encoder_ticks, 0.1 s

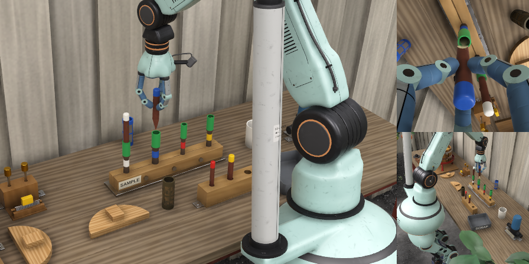R joints -14 22 101 -3 49 -109, 464 117 231, 0 -1 -100, -58 81 0, 12, tips 0 -13 146, 12 7 146, -12 7 146. Torso joints 270. Base. Camera -810 903 1046, 69 -51 -51, -56 -83 5
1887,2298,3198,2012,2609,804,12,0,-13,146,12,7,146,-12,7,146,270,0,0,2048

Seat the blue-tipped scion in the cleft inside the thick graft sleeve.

1889,2303,3201,2016,2604,800,0,0,0,139,-6,-3,135,6,-3,134,270,0,0,2048
